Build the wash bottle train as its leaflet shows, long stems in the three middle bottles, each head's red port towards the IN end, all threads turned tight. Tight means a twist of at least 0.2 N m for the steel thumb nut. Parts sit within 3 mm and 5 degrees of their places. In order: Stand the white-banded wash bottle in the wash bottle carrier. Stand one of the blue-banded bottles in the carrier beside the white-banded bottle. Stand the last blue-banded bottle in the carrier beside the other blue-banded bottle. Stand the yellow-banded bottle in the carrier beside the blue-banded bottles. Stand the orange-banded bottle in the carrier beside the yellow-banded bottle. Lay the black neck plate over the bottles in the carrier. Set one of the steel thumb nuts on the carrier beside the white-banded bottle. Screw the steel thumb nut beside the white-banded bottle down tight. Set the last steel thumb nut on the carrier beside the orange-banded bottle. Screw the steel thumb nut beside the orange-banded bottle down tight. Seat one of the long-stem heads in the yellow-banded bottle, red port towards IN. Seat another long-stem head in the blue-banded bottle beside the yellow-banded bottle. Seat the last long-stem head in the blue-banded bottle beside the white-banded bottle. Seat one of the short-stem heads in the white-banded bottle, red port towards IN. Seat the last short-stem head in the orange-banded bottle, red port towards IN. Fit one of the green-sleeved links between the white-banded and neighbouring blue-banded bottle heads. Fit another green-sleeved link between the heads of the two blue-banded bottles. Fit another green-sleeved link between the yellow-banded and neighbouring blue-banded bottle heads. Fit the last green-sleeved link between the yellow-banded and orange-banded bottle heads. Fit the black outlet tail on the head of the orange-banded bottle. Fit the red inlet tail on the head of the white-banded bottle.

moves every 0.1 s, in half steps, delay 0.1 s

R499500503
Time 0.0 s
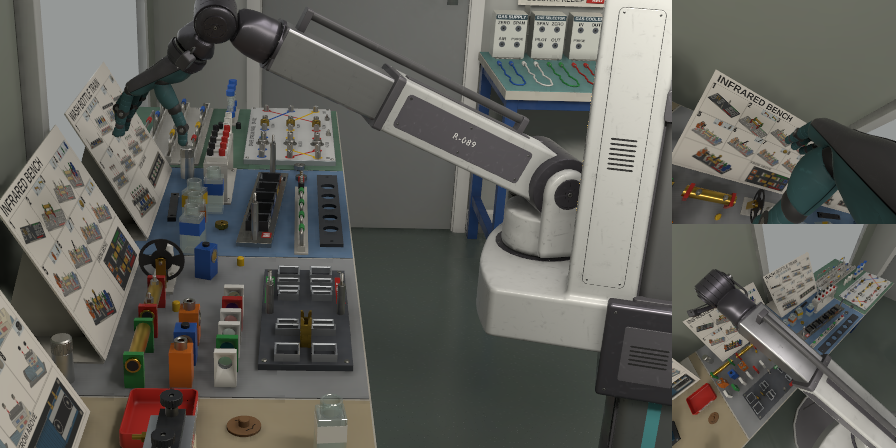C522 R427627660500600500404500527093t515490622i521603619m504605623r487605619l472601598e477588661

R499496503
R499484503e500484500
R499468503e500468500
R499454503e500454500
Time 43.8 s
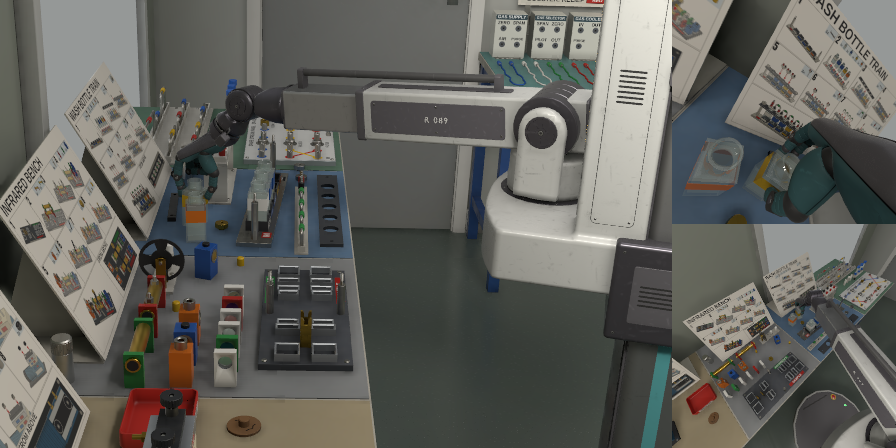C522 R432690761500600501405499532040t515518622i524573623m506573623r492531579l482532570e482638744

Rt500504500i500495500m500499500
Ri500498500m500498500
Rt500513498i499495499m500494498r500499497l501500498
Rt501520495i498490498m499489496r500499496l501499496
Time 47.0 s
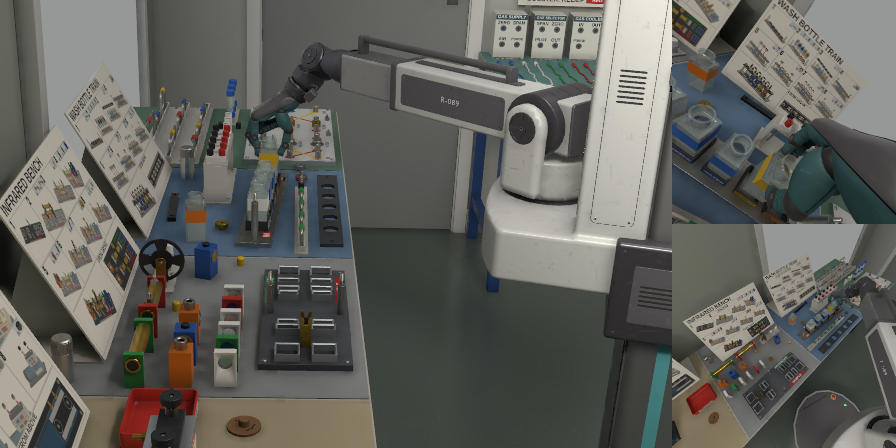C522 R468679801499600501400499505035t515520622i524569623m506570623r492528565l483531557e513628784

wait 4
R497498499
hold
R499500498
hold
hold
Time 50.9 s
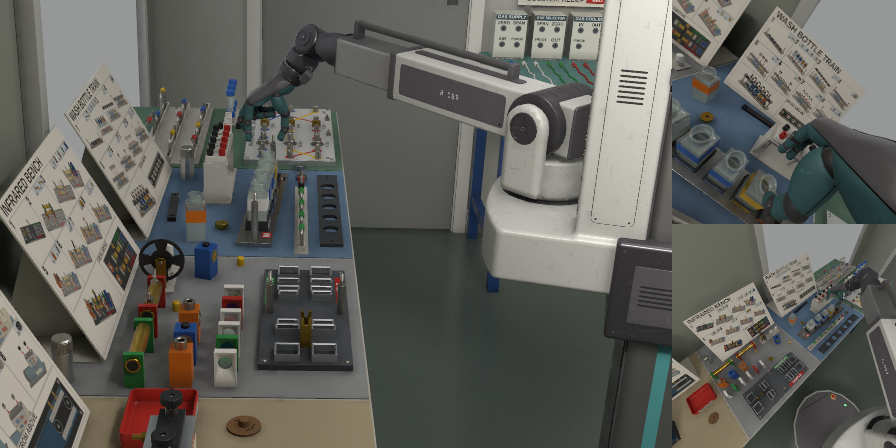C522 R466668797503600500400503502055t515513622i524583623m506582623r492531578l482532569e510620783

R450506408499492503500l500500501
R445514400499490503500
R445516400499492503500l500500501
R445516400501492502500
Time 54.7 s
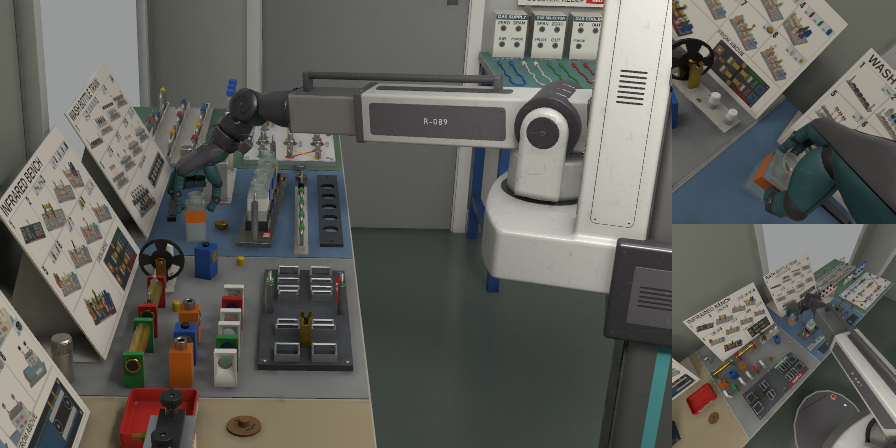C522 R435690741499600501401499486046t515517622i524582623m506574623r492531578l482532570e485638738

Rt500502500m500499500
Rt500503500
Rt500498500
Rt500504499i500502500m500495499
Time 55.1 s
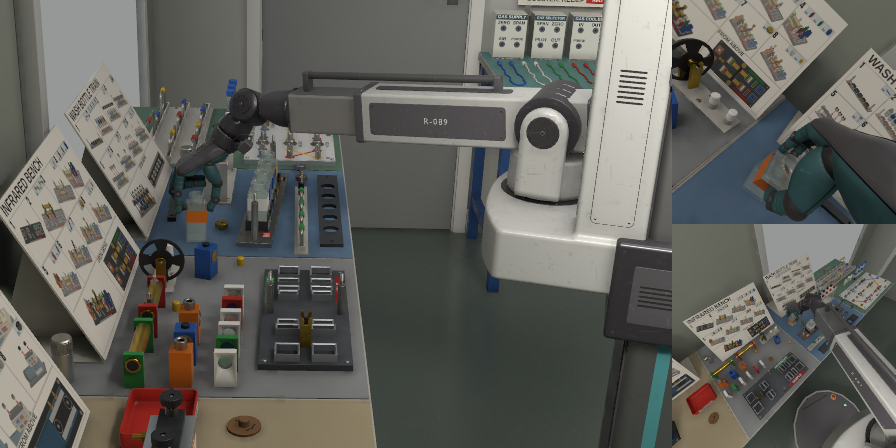C522 R435690741499600501401499486043t515518622i524582623m507572624r492531578l482532570e485638738

Rt501512497i499498500m500490497r500499496l501500498
Rt501521494i499493500m499487496l501499496
Rt501522494i499491500m499487496r500499496l502499496
Ri500492499m499485495r500499496l502499496
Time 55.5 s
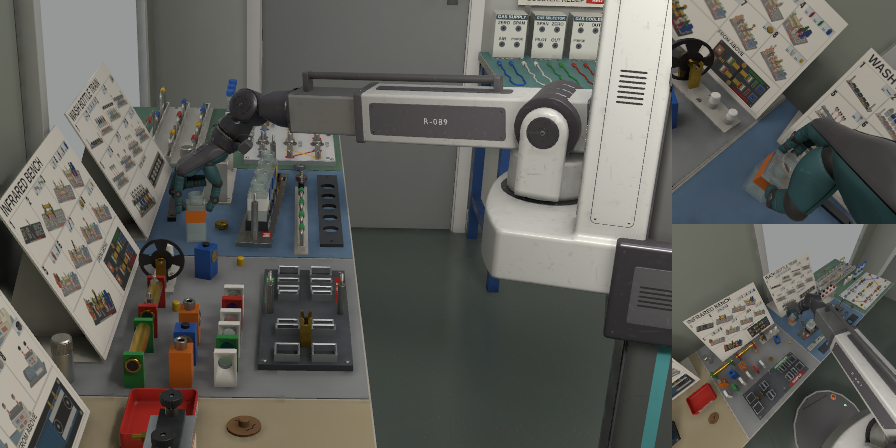C522 R435690741499600501401499486039t516521621i523580623m507571623r492531576l482532568e485638738

Rt500522495i500492499m500479494r500499496l501500496
Rt500522494m500478493r500499496l501499496
Rr500499496l501499496
Rt500524493r500499496l501500496
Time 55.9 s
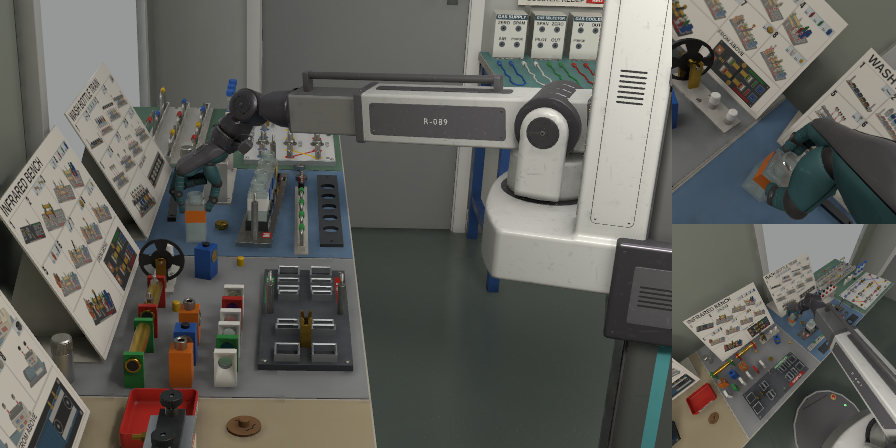C522 R435690741499600501401499486035t516522622i523573623m507571624r492530572l484531563e485638738

R500492500
R500476500r500499496
R499448503500502500500i499496499r500499496l500500498
R500420504500504500500
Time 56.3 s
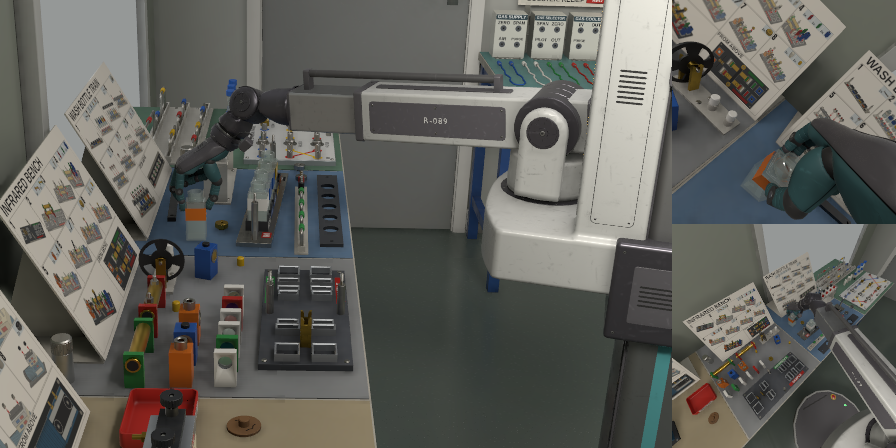C522 R435687741499600501401499486035t516522622i523573623m507571624r492528568l484531559e485636738

R508408519500504500500
R518414543500504500500r500501497
R528434570500506500500
R536460589500506500500
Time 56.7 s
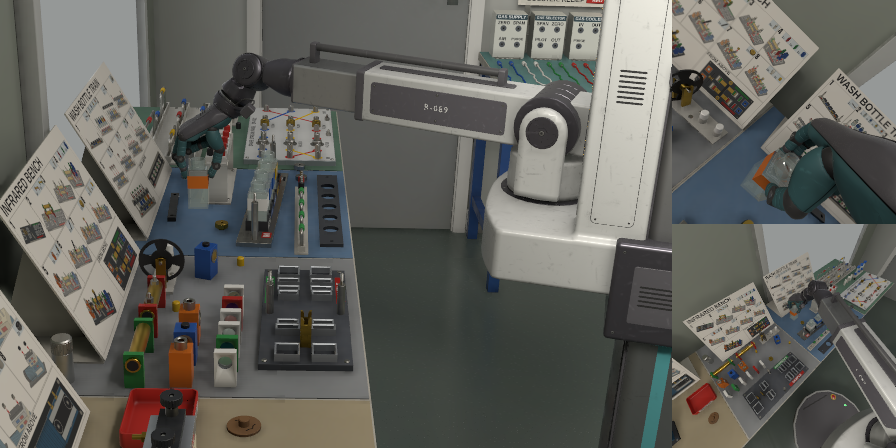C522 R437670745499600501401499489035t516522622i523573623m507571624r492528566l484530557e487622741

R541476597500504500500
R543480599500504500500
R543480599500506500500
R541482600499506498500
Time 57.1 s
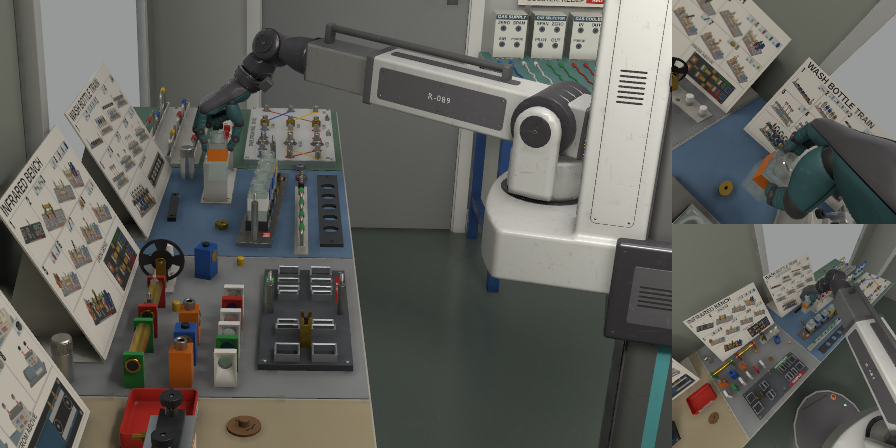C522 R445663765499600501400499492035t516522622i523573623m507571624r492528565l484531556e494616756

R542480602500506500500
R543480599502504499500t499524493i500497500r499500498
R543480599502504499500
R541480597500506500500
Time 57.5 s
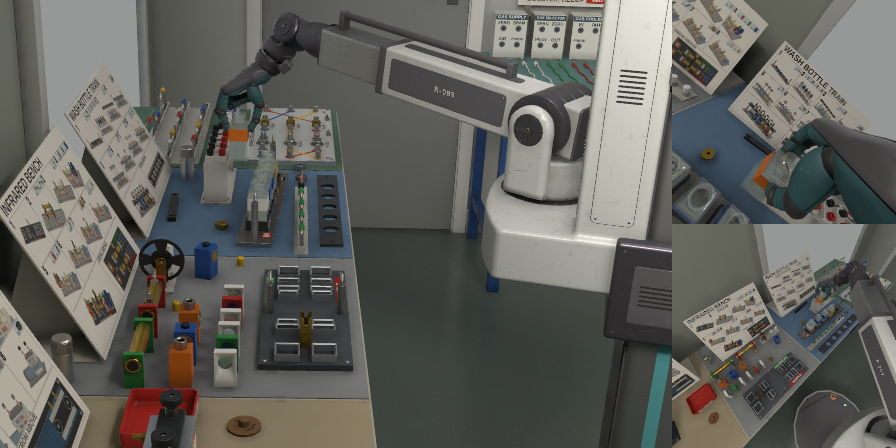C522 R455659786499600501400499496035t516522622i523573623m507571624r492528565l484531556e501612773

R541482597500506500500
R543486599502506499500
R536508589
R528542570502504499500
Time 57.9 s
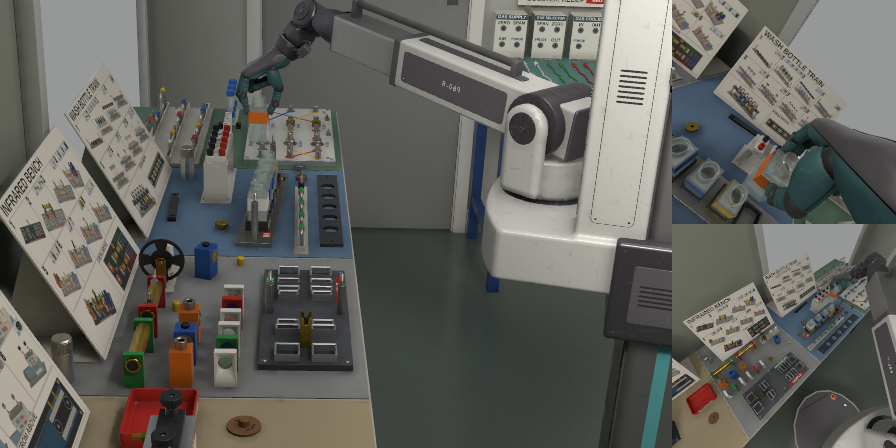C522 R464656806499600501400499500035t516522622i523573623m507571624r492528565l483531556e508609791

R517574544500506500500
R508594519500506500500
R500588504502504499500
R499566498t499523492m499478491
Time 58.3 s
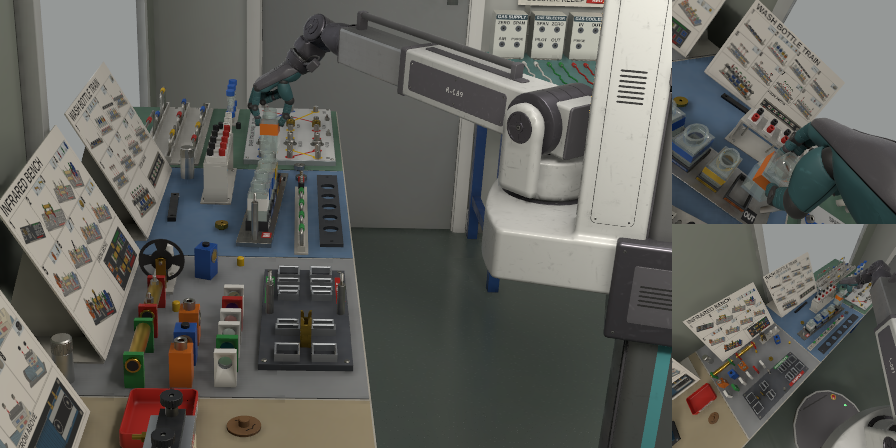C522 R468669817499600501400499503035t516522622i523573623m507571624r492528565l483531556e512621799

R499538498500502500500
R499514498
hold
hold
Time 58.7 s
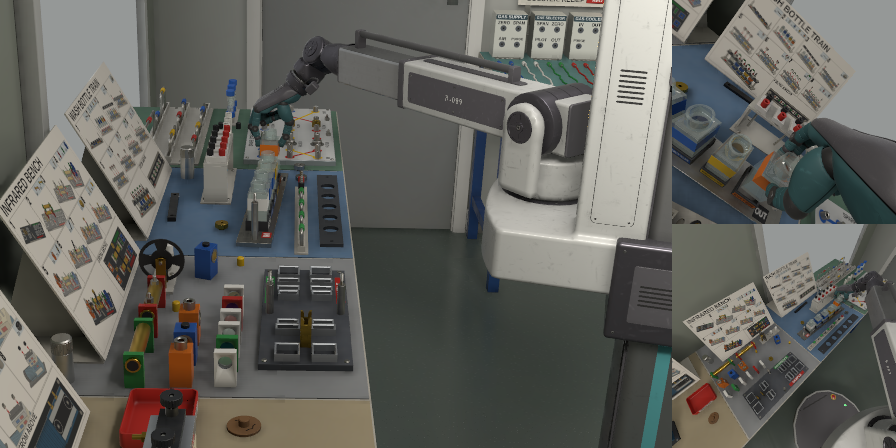C522 R468679817499600501400499505035t516522622i523573623m508571624r492528565l483531556e512629799

hold
hold
R499498498
hold
hold
R499500498
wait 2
R498502501500498500500
R499508503503496501500
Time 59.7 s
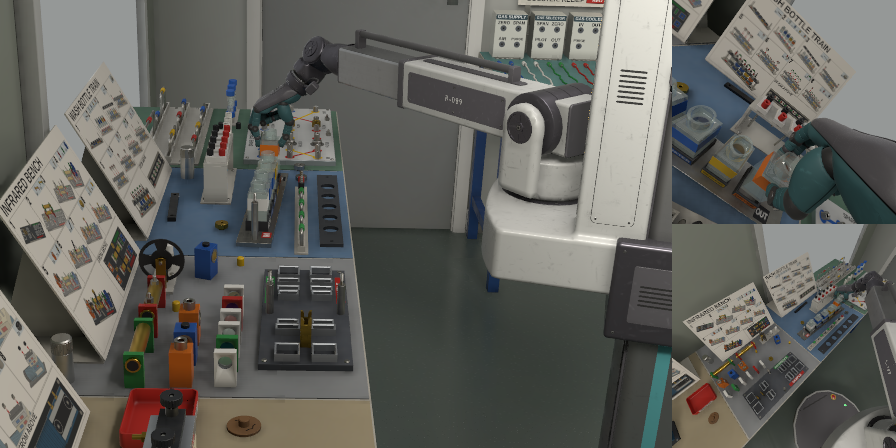C522 R468679816499600501400499505035t516522622i523573623m508571624r492528565l483531556e512629798

R501514502503496501500
R500518500
R500522500500498500500
R500524500
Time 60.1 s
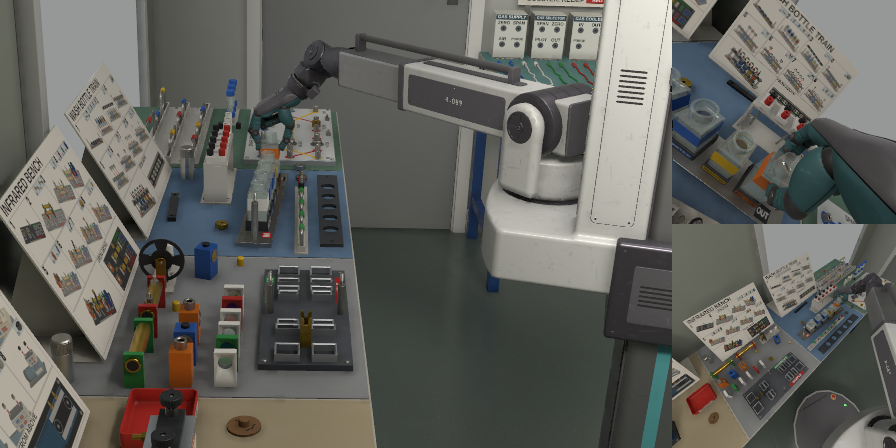C522 R469681817498600502400498503035t516522622i523573623m508571624r492528565l483531556e512631799

R500524500t500523493m497477490
R500522500
R498512501
R498504501
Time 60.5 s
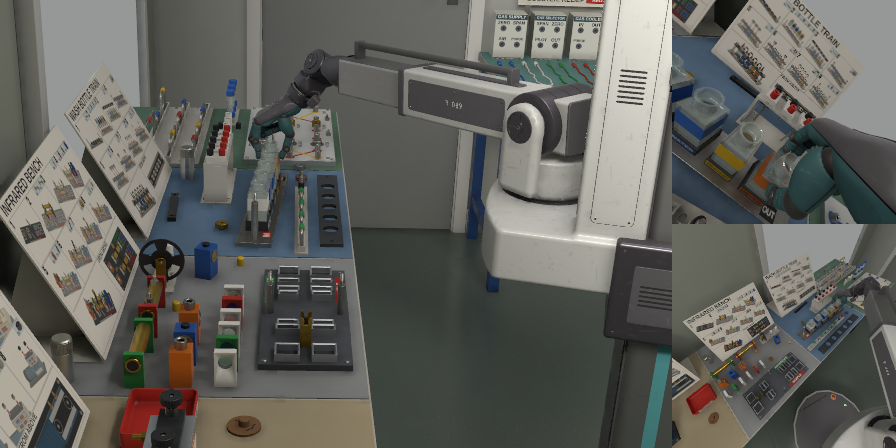C522 R469686817498600502400498502035t515522622i523573623m506571624r492528565l483531556e512635799

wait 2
R500500500t500512497i500499500m500489496r500500499
Rt500499500i501500500m501500500r500500501l501500500
Ri500501500m500501500r500500499l499500500
Rt500499500r500500499l499500500
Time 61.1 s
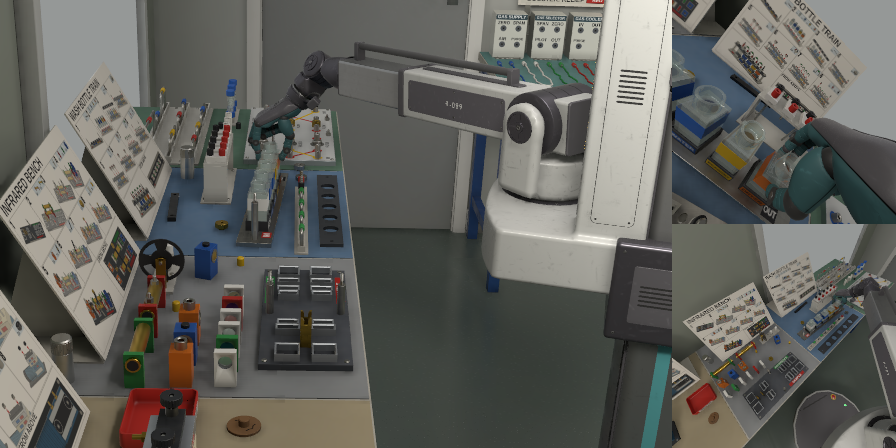C522 R469687817498600502400498502037t516521622i523574623m506572624r492528565l483531556e512636799

Ri499501500m499500500r500500499l500500501
Rt500499500i500501500m500500499l501500500
Rt500495500i500505500m500504499r500500501l501500501
Rt500492500i501508500m500511499r500500503l501499505
Rt500495500m501509499r499502507l500500509
Ri501503500m501504499r499501507l500501507
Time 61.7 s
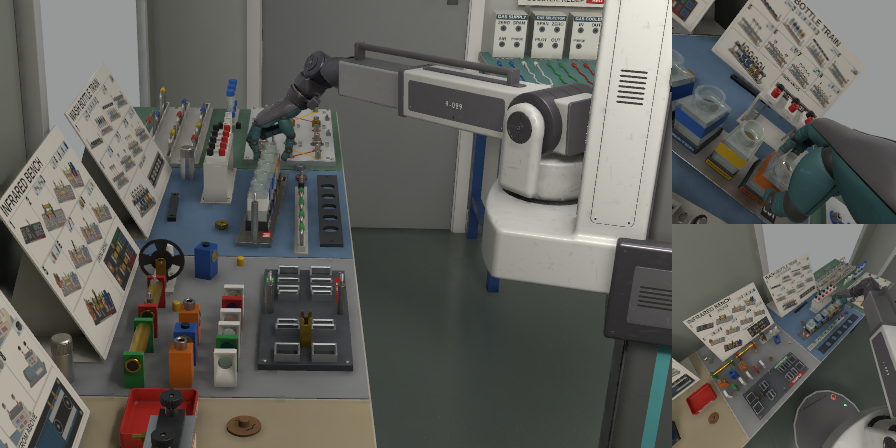C522 R469687817498600502400498502050t516515622i523580623m505580624r492528567l483530558e512636799

Ri500499500l499502509
R498496501m500498500r500501503
R498484501r500501503l500501505
R497466499r500501503
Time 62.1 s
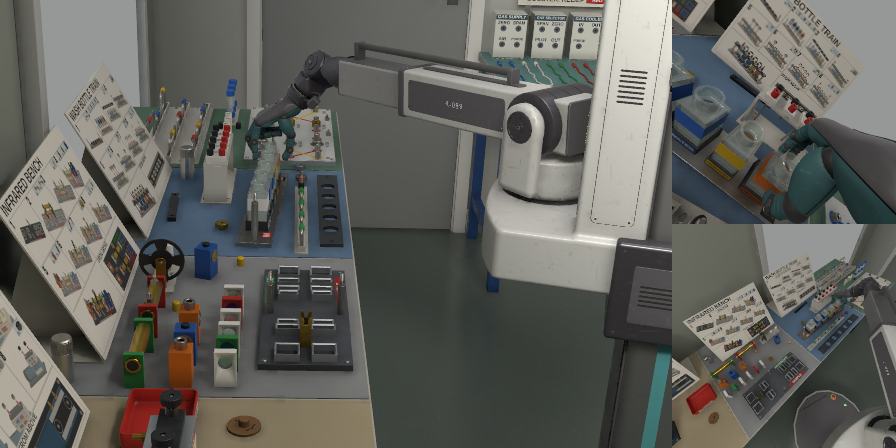C522 R469686817498600502400498502052t515514622i523581623m506581623r491530575l482531567e512635799

R499438498r500501502l500501502
R502420499t500499500i500501500m500501500l500501502
R507426493l500501502
R516448485502498499500
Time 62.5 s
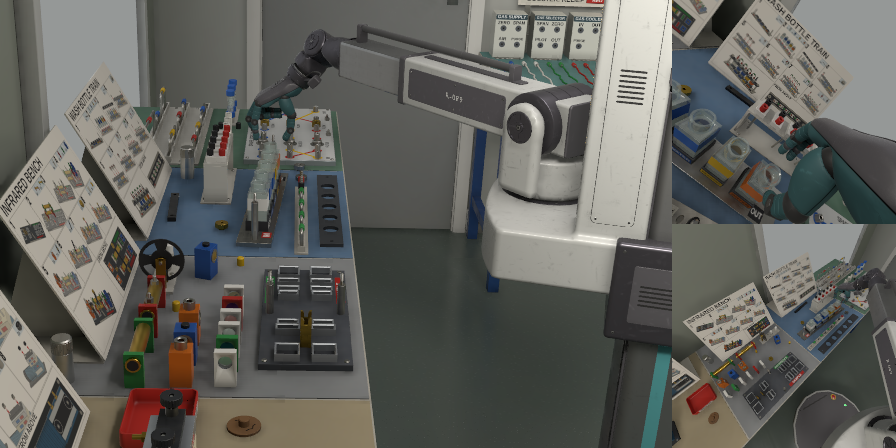C522 R469673816498600502400498502052t515514622i523581623m506581623r491531578l482532570e513626799

R536486467m500501500
R555518452501498497500
R567536442501498497500
R572540439501498497500
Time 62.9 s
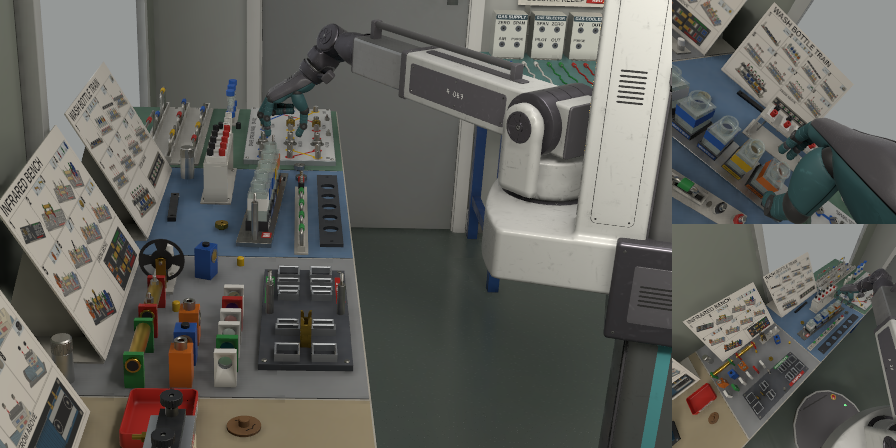C522 R478671809499600503400499501053t515513622i523581623m506582623r491531578l482532570e519622792

R572540439501498497500
R572540439502498496500
R571540437502498496500
R569544441
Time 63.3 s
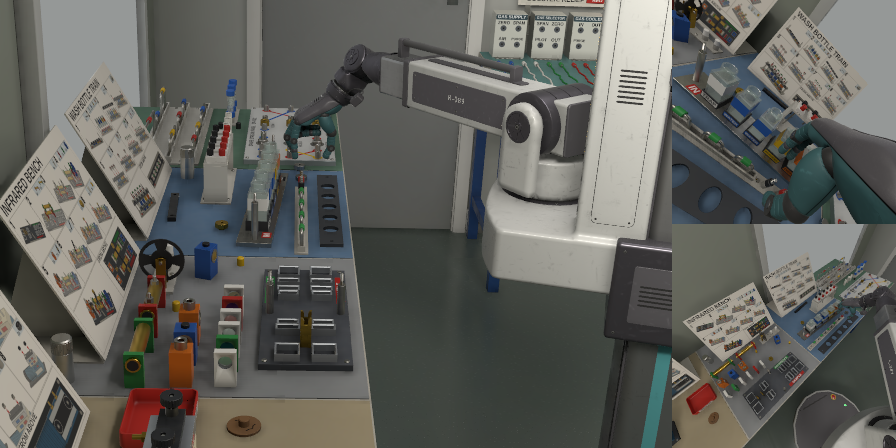C522 R494680796501600505400501499053t515513622i523581623m506582623r491531578l482532570e534628778

R550556456501498497500
R530566473
R513560487500498496500
R502546496
